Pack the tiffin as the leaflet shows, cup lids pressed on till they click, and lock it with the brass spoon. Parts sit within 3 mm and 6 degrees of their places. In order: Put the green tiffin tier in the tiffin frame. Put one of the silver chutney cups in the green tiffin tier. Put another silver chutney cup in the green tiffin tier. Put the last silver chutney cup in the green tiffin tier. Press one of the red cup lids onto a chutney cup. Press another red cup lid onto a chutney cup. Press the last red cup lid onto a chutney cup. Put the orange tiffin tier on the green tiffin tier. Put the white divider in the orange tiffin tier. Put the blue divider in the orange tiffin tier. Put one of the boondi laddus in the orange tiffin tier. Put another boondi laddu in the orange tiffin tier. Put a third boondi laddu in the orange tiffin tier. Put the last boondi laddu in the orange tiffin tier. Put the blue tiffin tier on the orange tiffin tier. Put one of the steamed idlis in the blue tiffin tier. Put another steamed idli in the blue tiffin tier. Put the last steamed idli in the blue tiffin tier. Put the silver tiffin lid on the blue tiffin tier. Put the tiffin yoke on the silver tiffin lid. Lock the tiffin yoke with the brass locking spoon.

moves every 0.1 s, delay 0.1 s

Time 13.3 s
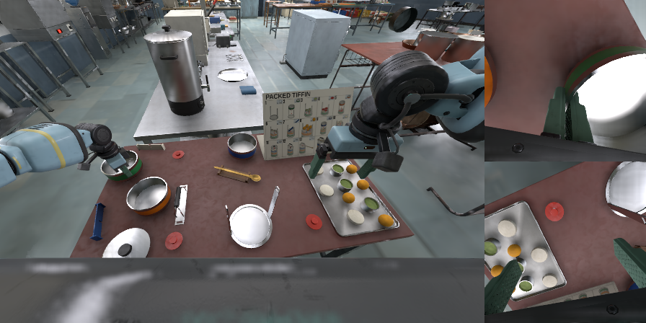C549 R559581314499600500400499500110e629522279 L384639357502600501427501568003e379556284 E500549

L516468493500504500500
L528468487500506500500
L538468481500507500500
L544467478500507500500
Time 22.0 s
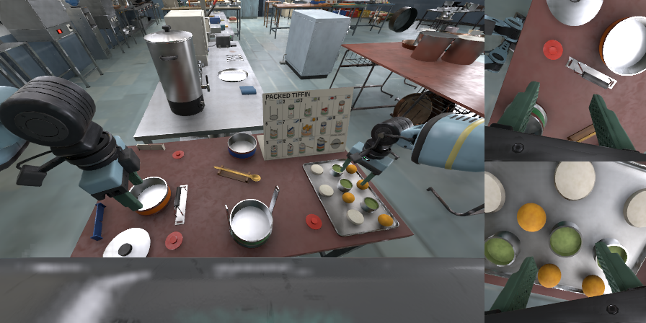C549 R608628347500600500440500580070e633544279 L439585301502600501462500592060e368530268 E500549

L440507496500500502500
L446508496
L454507497
R501500500 L467506497
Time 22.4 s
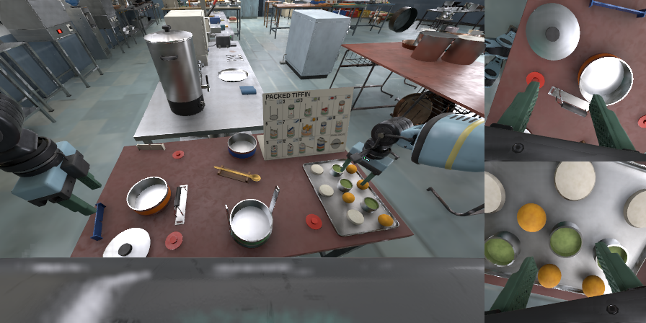C549 R608628347500600500440500580070e633544279 L414587300501600502462499592060e358540245 E500549

L479505498
L490503500
hold
L500500500
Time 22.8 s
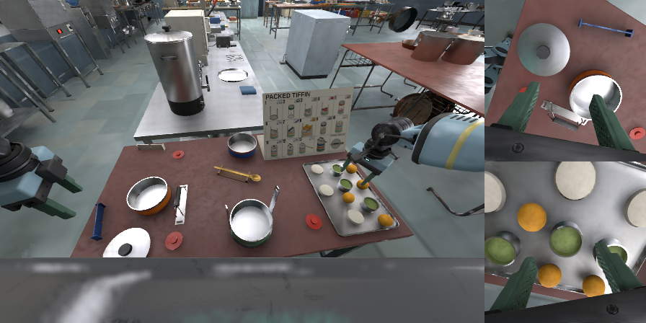C549 R608628347500600500440500580070e633544279 L404589299500600501462499592060e357544237 E500549

hold
R500501500
R500508500
R500516501
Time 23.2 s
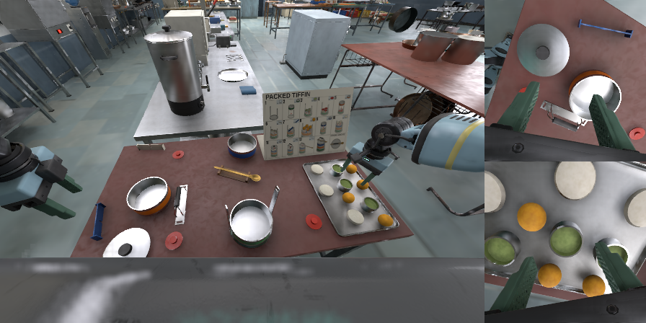C549 R608628347500600500440500580070e633544279 L403589299500600501462499592060e357544237 E500549

R500523501
R500527501500499500500
R500524501
R500516500
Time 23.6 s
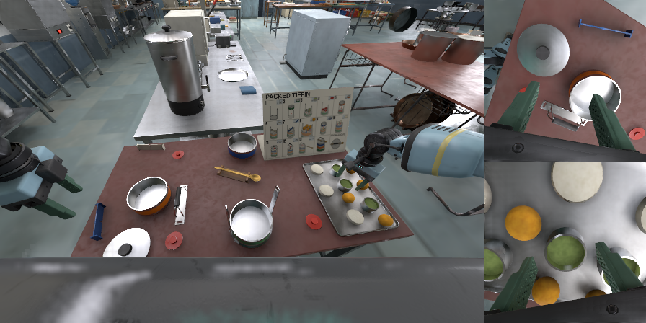C549 R608639347500600500439500579070e631548281 L403589299500600501462499592060e357544237 E500549

R500508500
hold
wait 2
R500500500500500500474
hold
